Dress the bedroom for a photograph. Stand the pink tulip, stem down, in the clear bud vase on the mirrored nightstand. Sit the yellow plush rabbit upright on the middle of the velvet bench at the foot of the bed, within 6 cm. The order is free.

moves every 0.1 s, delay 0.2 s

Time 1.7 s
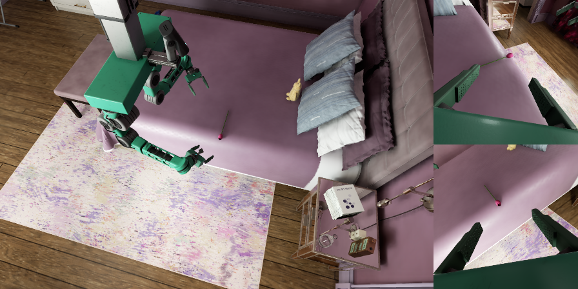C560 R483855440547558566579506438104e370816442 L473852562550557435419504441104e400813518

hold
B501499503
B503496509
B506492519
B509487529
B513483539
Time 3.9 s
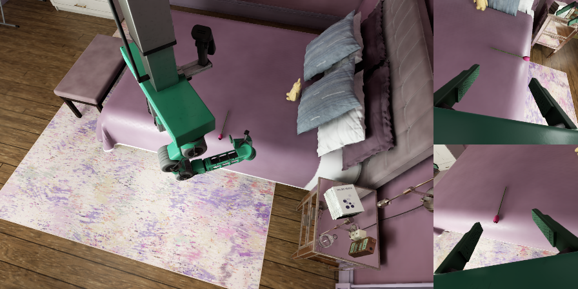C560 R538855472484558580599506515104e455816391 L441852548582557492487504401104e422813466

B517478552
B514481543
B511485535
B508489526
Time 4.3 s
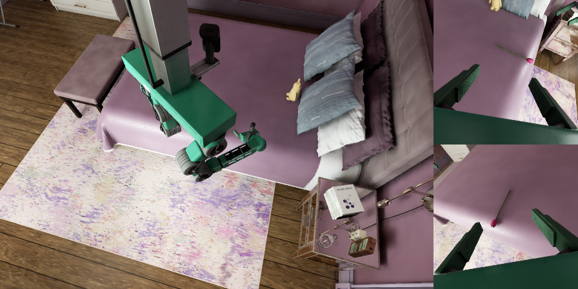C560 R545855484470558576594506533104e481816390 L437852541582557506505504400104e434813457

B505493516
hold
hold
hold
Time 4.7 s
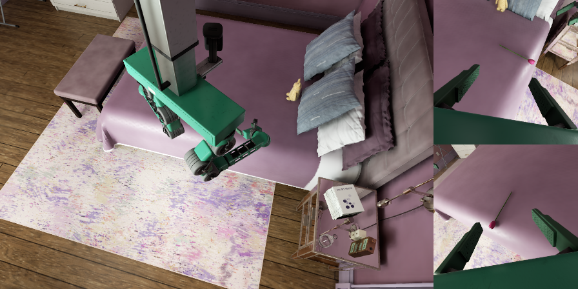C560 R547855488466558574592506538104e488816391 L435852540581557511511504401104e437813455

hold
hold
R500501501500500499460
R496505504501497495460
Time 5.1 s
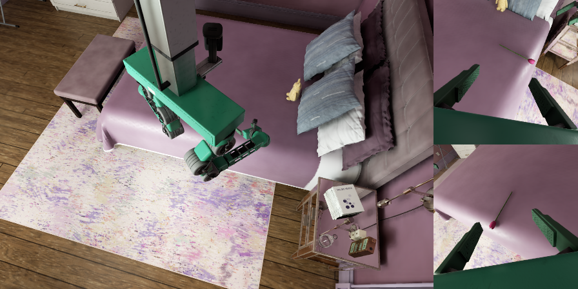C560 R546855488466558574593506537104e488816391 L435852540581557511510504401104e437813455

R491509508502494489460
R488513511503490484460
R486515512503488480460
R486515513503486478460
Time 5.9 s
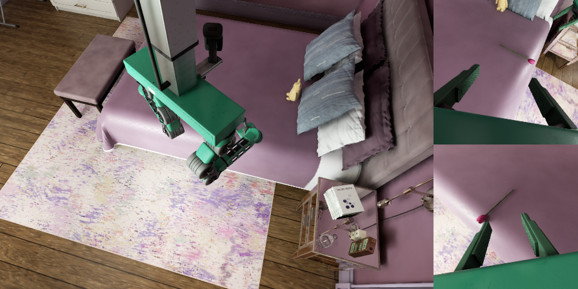C560 R539863495473565571577471557056e488818386 L435852540581557511510504401104e437813455

R489512510502484478500
R490513510501484478500
R490512509500484479500
R490512509500483479500
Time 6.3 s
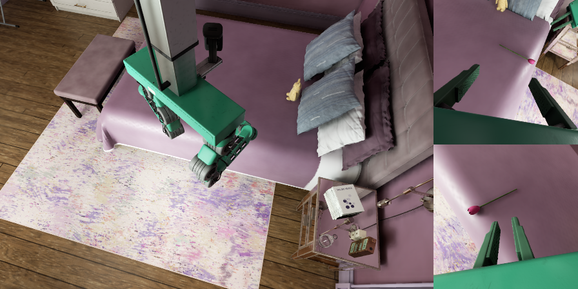C560 R535868499478571567552450569020e489819383 L435852540581557511510504401104e437813455

R490511509500483479500
R490511510500482479500
R490511509499482480500
R490511509499482480500
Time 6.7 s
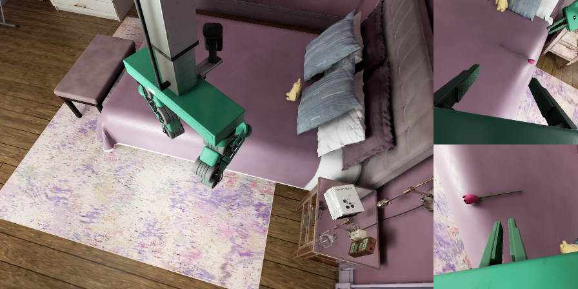C560 R531873502484576563520440577013e492820382 L435852540581557511511504401104e437813455

R490511509499482480500
R490512509498481480500
R490511509497481481500
R490510510497481482500
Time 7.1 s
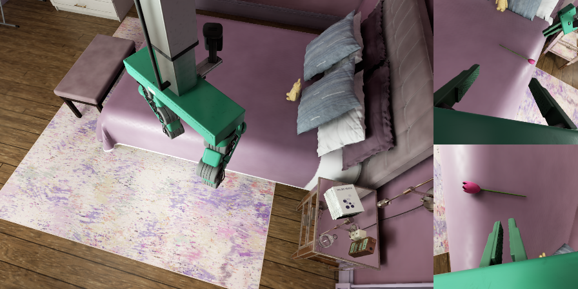C560 R527877506490580559485440579013e495821382 L435852540581557511511504401104e437813455

R490511510497480482500
R490511509496480482500
R489512509496480482500
R489511510496480482500
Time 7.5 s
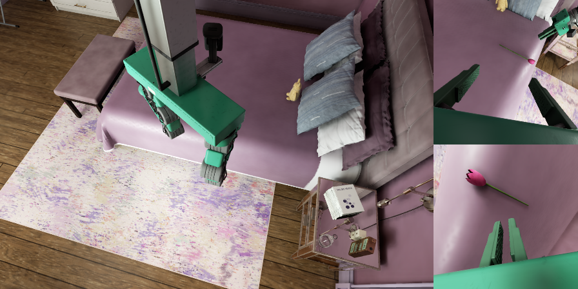C560 R524881509496584554451451572013e499822384 L435852540581557511511504401104e437813455

R489513510495480483500
R489513511495479483500
R488514511494479484500
R488517511494479484500
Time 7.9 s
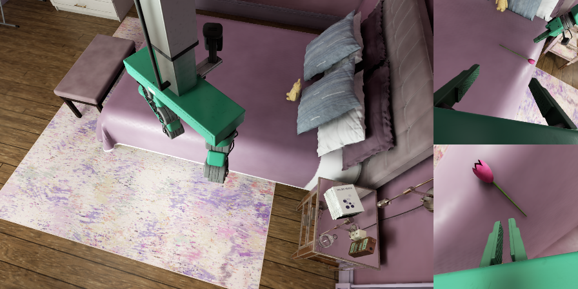C560 R519886513502587549424470558013e502824389 L435852539581557511511504401104e437813455

R488519510494480485500
R489524509494481487500
R491526508495484489500
R494528506497490493500
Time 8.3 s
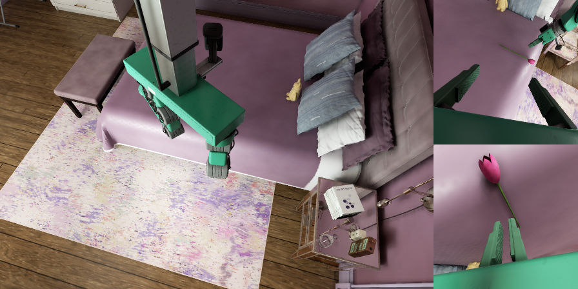C560 R515893517508590543407491536013e504825395 L435852540581557511511504401104e437813455

R496525504
R498517501
R500507500
hold
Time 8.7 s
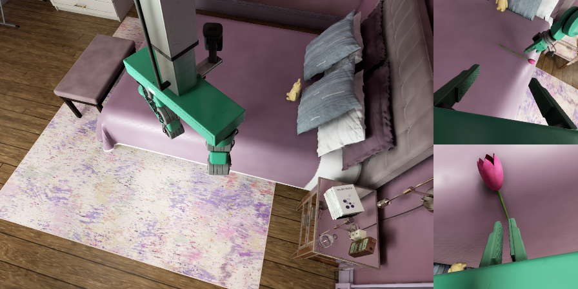C560 R513903519511591541403500525013e504826400 L435852540581557511511504401104e437813455

hold
R500502499
R500504499
R499506499
R499506499
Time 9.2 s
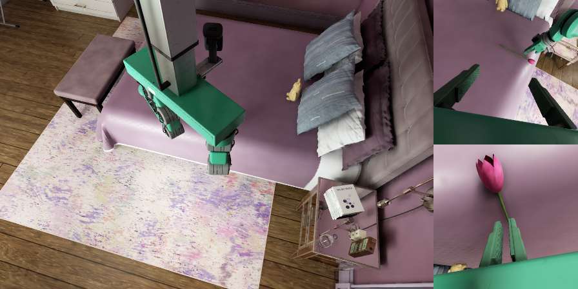C560 R513904519511590541403500525013e504826401 L435852539581557511510504401104e437813455

R499506499
R500506499
R500506499
R500506500499500500500
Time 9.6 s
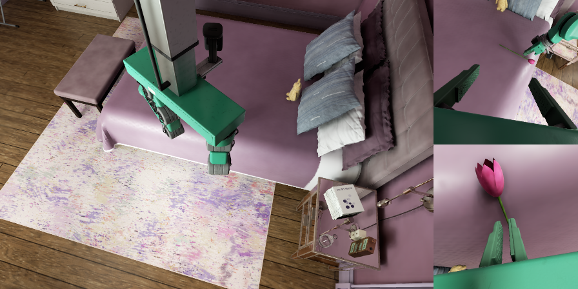C560 R512906519511591541403500525013e504827401 L435852540581557511510504401104e437813455

R500506500
R499506500
R499507499
R499507499
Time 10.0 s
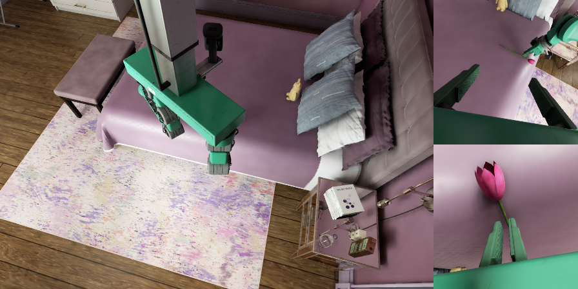C560 R512908519511591540403500525013e504827402 L435852539581557511511504401104e437813455

R500507499
R500506500
R500506500
R500506500
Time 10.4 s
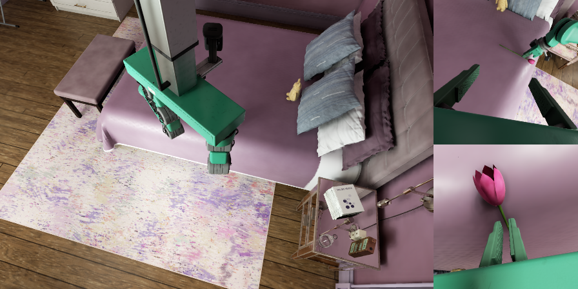C560 R512911518511591540403500525013e504827402 L435852539581557511511504401104e437813455

R500507500
R500507500
R500507500
R500507500
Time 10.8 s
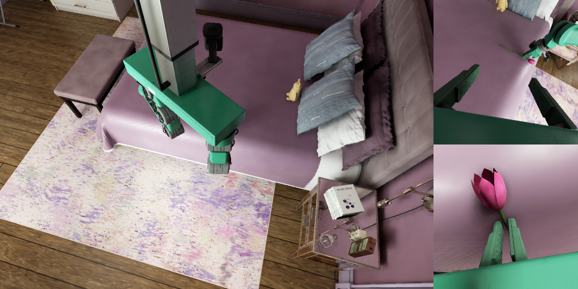C560 R512914518511591540403500525013e504827403 L435852539581557511511504401104e437813455

R500507500
R500500500
hold
hold
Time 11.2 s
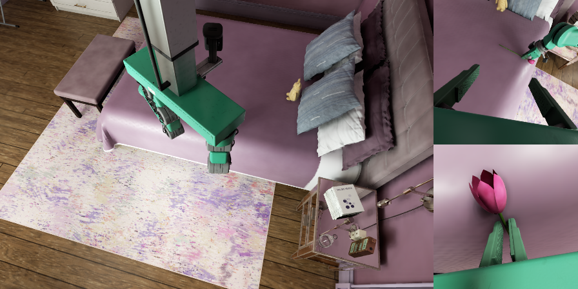C560 R512915519511591541403500525013e504827403 L435852539581557511510503401104e437813455

hold
hold
hold
R500500499500500500494
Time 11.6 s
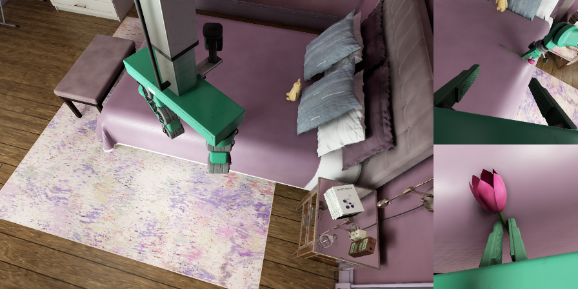C560 R512914519511591540403500525013e504827403 L435852540581557511510504401104e437813455

hold
hold
hold
hold
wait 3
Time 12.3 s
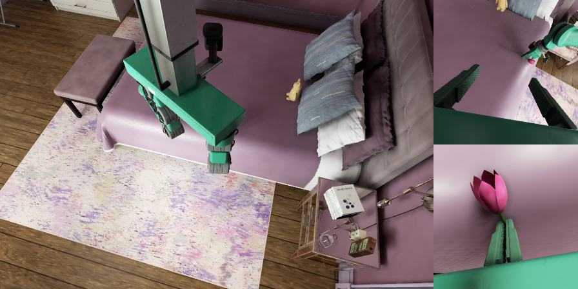C560 R512915518511591540403500525004e504827403 L435852540581557511510504401104e437813455

R500489500
R501476499
R503459497
R506450492
R509445488
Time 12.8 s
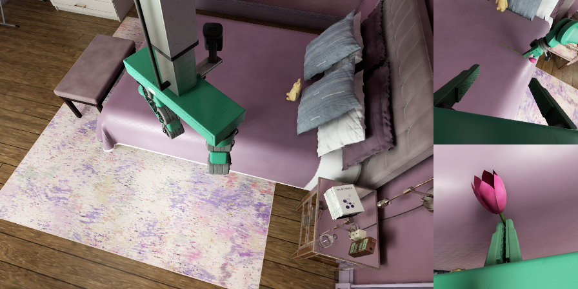C560 R512909518511591541403500525004e504827402 L435852540581557511510503401104e437813455

R511448485
R510458486
R508470489
R505484494
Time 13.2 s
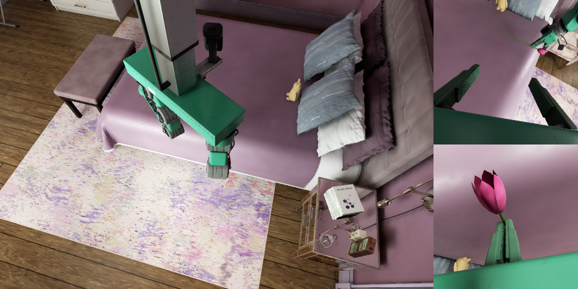C560 R516887513511591541403500525004e503824393 L435852539581557510510503401104e437813455

hold
hold
hold
R500499500
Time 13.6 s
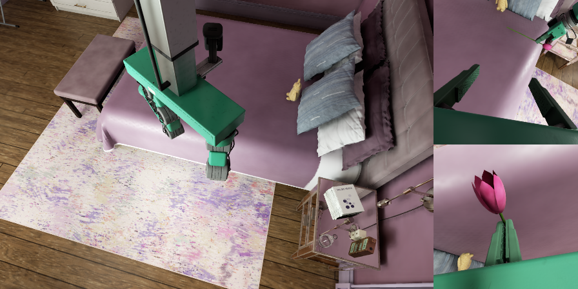C560 R517883511511591540403500525004e503823391 L435852540581557511510504401104e437813455

R507496498500499499500
R519489494499498498500
R533481489497497496500
R545473485495497494500
R552470483494496493500
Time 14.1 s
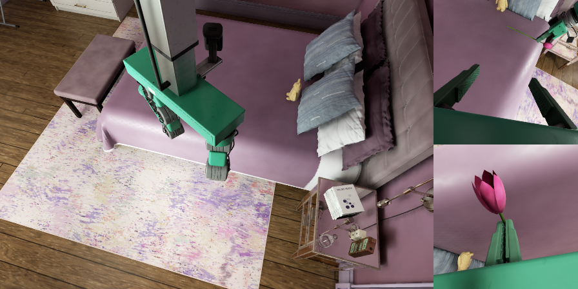C560 R521881510511591540403502524004e503823391 L435852540581557511510504401104e437813455

R556467482494495492500
R557467481493494491500
R558467480492494491500
R557467481491495491500
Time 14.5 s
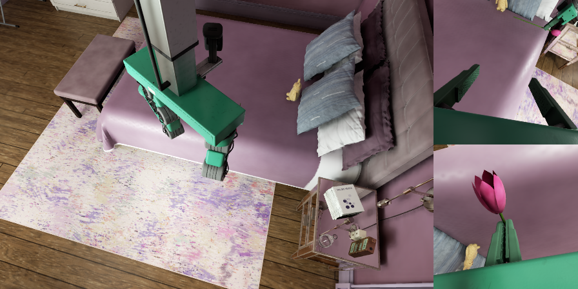C560 R541869504517592534402512517004e501822393 L435852540581557511510504401104e437813455

R558467481491495491500
R557466480491494490500
R558466478490493490500
R556467476489493490500
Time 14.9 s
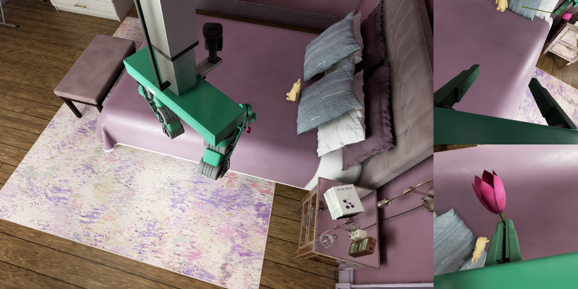C560 R560859497525593527403523509004e503821398 L435852540581557511511504401104e437813455

R556468475489493490500
R555468474488493491500
R555468472488493491500
R555467470487493491500
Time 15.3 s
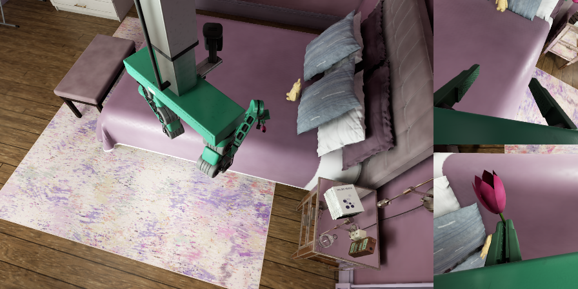C560 R581846489534592518407535496004e507819405 L435852540581557511511504401104e437813455

R553468468487493491500
R552469465486493491500e520496514
R551469463486493491500e522498511 Le500501500
R550470460486493492500
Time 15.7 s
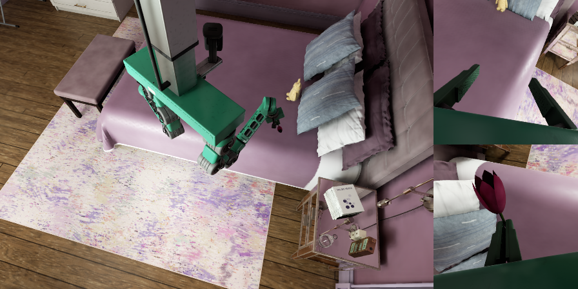C560 R602834478543590507412544481004e515817412 L435852540581557511511504401104e437813455

R548470458485493492500
R546473455485493493500
R543474453485494493500
R541475450485494493500
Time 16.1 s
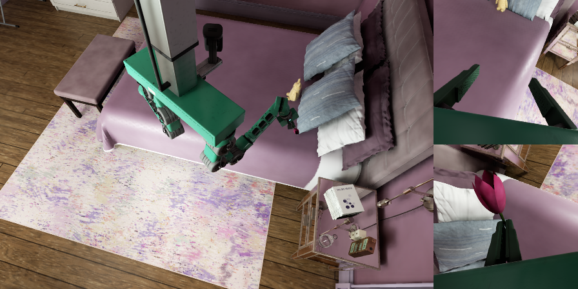C560 R621822463552585495419547464004e523815415 L435852540581557511511504401104e437813455

R539476448484494494500
R536478445484494494500
R532480442484495495500
R528483439485495495500
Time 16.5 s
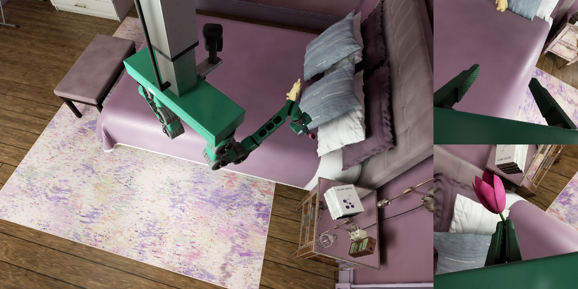C560 R639812442561578482428544447004e531813415 L435852540581557511510504401104e437813455

R524484437485495495500
R521487435484495496500
R517489434484496496500
R513492434485496497500
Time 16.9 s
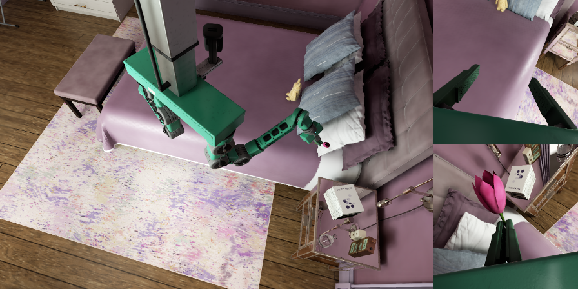C560 R649806422566570473434538435004e533814411 L435852540581557511510504401104e437813455

R511493433485497497500
R509494432486497497500
R509494432486497497500
R508494432486497497500
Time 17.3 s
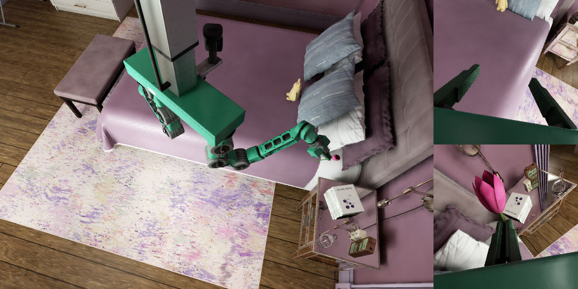C560 R654802396570561464439526425004e532816406 L435852540581557511510503401104e437813455

R508495432486498498500
R508496433487499499500
R508496434488499499500
R508497433489499499500
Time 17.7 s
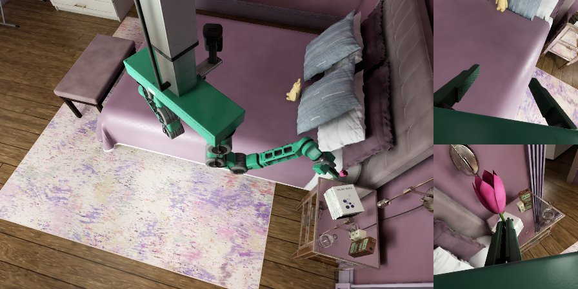C560 R658800371573552456442514420004e531817400 L435852539581557511510503401104e437813455

R508497433490499499500
R508498433493499499500
R508500434
R507501437
